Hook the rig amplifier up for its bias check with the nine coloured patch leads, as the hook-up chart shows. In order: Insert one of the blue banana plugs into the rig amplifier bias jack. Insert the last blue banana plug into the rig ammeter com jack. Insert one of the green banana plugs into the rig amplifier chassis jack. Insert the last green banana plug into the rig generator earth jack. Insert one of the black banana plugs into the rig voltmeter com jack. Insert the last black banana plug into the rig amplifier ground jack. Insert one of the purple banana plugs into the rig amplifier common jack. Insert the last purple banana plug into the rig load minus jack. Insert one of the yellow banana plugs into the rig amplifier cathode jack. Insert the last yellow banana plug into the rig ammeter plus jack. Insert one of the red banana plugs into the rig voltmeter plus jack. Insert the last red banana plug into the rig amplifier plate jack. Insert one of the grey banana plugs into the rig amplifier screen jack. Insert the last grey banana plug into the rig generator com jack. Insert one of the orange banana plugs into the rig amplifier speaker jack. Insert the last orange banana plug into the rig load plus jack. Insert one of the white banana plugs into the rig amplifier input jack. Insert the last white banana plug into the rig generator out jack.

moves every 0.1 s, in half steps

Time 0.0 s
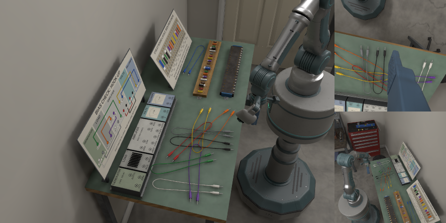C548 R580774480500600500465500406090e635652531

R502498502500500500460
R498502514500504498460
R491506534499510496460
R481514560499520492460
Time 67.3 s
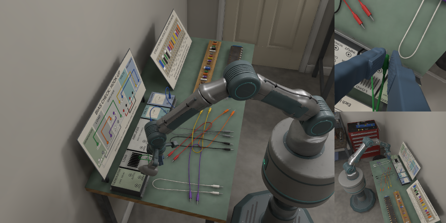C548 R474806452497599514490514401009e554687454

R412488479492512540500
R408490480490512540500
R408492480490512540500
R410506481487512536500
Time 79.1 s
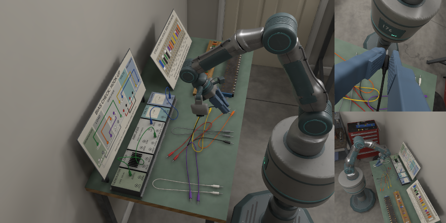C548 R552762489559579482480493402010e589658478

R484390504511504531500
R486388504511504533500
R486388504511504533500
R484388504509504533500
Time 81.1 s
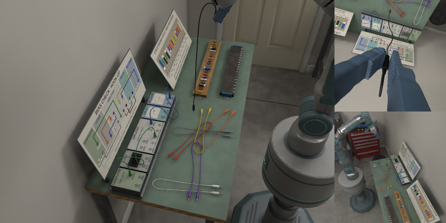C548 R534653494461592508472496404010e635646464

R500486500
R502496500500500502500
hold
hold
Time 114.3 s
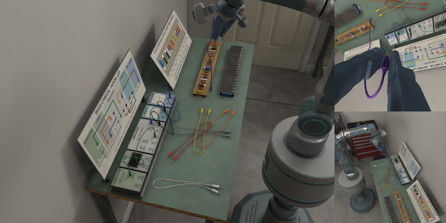C548 R536684513476593528417496444010e638646463

hold
R504498497
hold
hold
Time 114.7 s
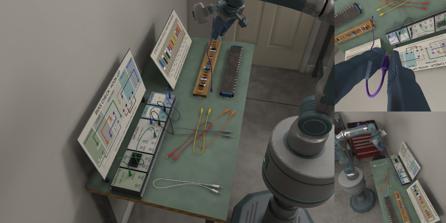C548 R536684513477593528417496444010e638646463

hold
hold
R504498497
hold
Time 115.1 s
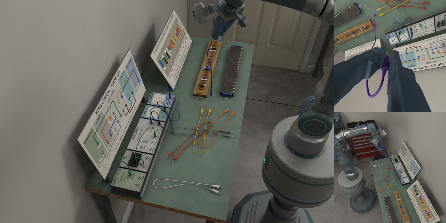C548 R536684513477593528417496444010e638646463

hold
hold
hold
hold
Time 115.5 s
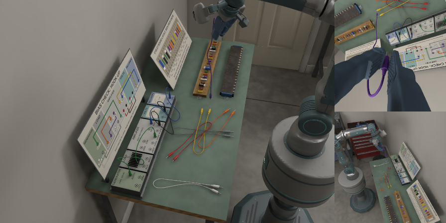C548 R537684513477593528417496444010e638646463

hold
hold
hold
hold
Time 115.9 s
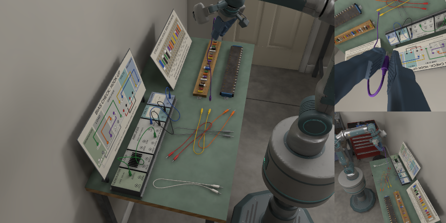C548 R537684513477593528417496444010e638646463

hold
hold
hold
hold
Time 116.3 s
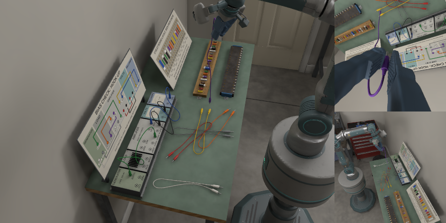C548 R537684513477593528417496444010e638646463

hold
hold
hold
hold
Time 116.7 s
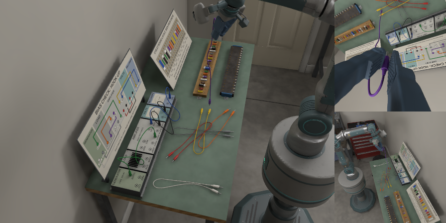C548 R537684513477593528417496444010e638646463

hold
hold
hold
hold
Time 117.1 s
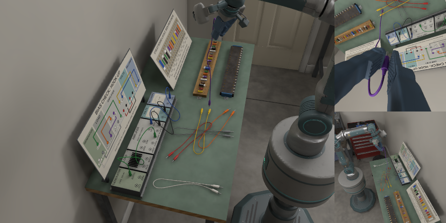C548 R537684513477593528417496444010e638646463

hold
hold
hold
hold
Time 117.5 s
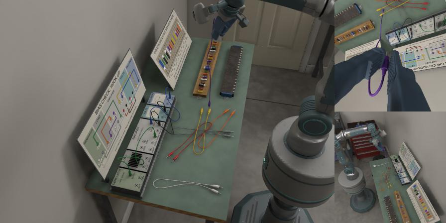C548 R537684513477593528417496444010e638646463

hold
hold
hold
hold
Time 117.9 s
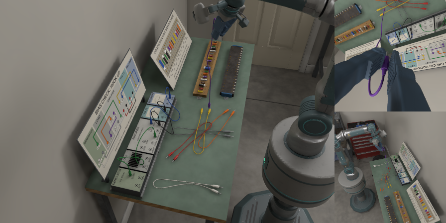C548 R537684513477593528417496444010e638646463

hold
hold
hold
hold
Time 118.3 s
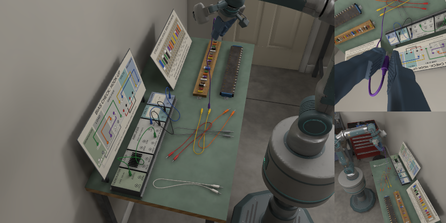C548 R537684513477593528417496444010e638646463

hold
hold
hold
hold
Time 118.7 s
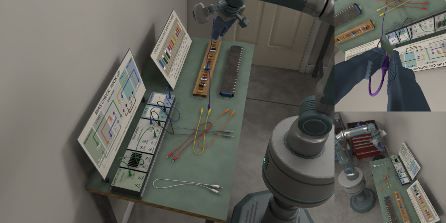C548 R537684513477593528417496444010e638646463

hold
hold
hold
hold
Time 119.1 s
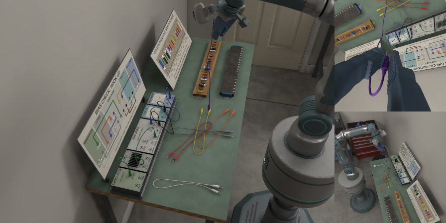C548 R537684513477593528417496444010e638646463

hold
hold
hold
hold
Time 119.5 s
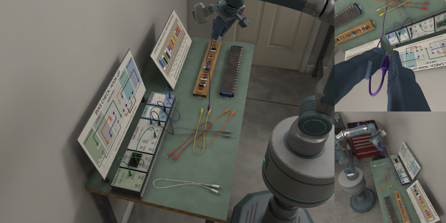C548 R537684513477593528417496444010e638646463

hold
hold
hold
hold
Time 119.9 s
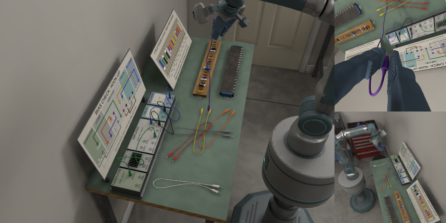C548 R537684513477593528417496444010e638646463

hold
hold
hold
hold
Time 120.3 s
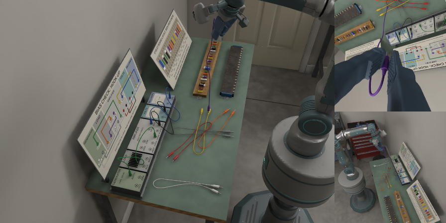C548 R537684513477593528417496444010e638646463

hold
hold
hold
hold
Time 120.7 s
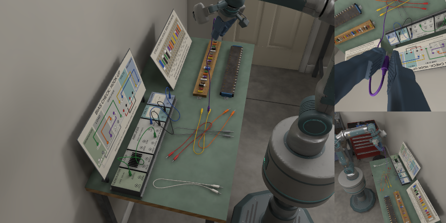C548 R537684513477593528417496444010e638646463

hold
R506502473500498500500
R510508444502494502500
R517512412503486504500
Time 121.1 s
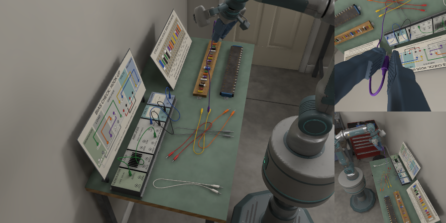C548 R537684510477593528418496443010e641646462

R520516396503476506500
R523518387501468508500
R523520385501466508500
R523520385500464510500
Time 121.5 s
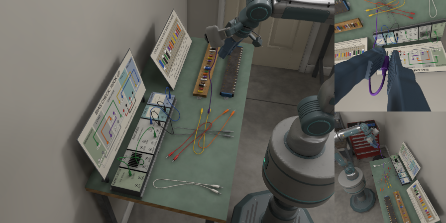C548 R541688486466591526431495428010e656648462

R521522384499462508500
R521532387499462506500
R518548396498466500500
R510574424499474494500
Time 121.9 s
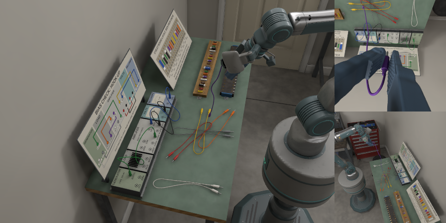C548 R545695464457589517451493413010e665651469

R499596454500484486500
R477606485501494482500
R457602509503504481500
R437590524503508483500
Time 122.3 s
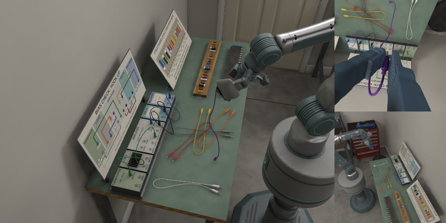C548 R543713458465592515456498410010e655648468

R422576530504512487500
R414566535503512493500
R411560538502512498500
R411558538502510500500
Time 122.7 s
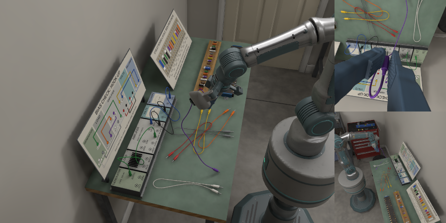C548 R524731465475595520448504414010e632646463

R411558538502510500500
R411562538502508502500
R413564538501508504500
R415566537501506504500
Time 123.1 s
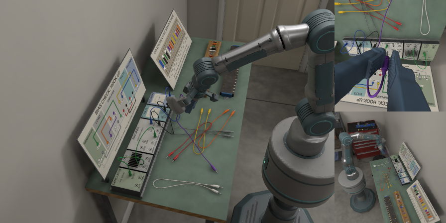C548 R506744473477595522443505418010e610649463

R417568537501506504500
R416570535501506504500
R418572535499506506500
R419574537499504506500
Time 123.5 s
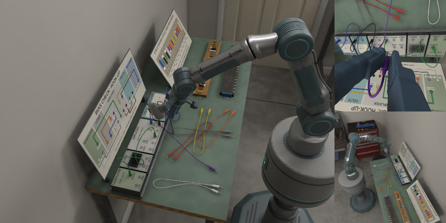C548 R489759480477595523439504421010e590656464

R421574536499504508500
R419574537501504508500
R420574535502504510500
R422576534500504510500
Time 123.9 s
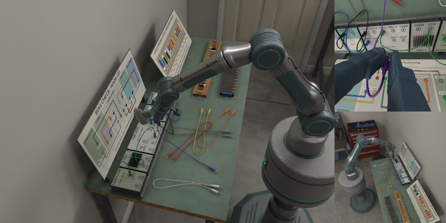C548 R472775487475594523437502422010e572668468

R428580531500502510500
R439590528499500508500
R451598522499500506500
R468604515
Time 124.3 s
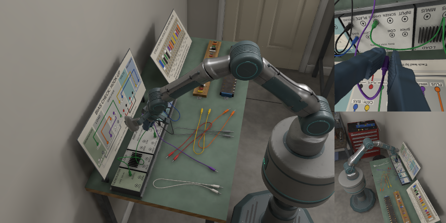C548 R460794493471593522436499423010e558681471

R479602507498500502500
R488588502
R494564501
R498534502
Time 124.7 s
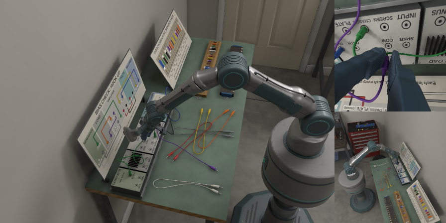C548 R456811494471593522436498423010e550693472

hold
R502496500
hold
hold
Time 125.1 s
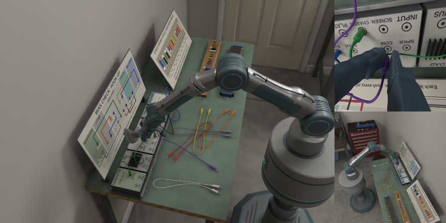C548 R456814494471593522436498423010e549693472

hold
hold
R503496504
hold
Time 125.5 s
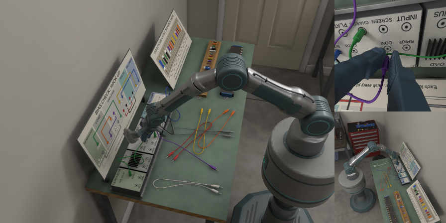C548 R456814494471593522436498423010e549693473

hold
hold
R502478500
R502458500500500502500
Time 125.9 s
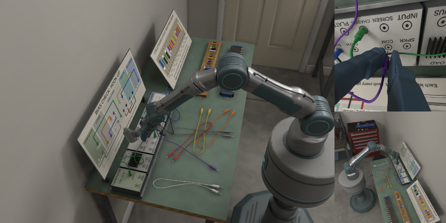C548 R456812494470593522436498423010e550693473

R502440500501500504500
R508438497501500506500
R514444486501498504500
R522460474500496500500
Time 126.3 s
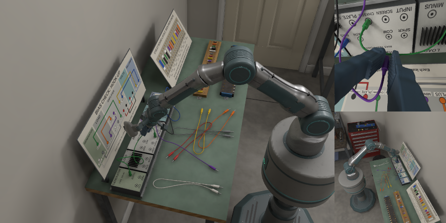C548 R457801492467592522437496423010e555685471

R524496470499494496500
R520532475499496492500
R512556486501498492500
R502560498501500494500
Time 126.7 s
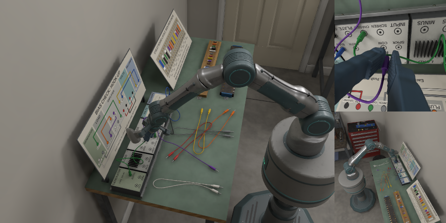C548 R460807488471593522438499421010e554686469

R494554513
R488544526500504500500
R483520533498504502500
R484498529501504504500
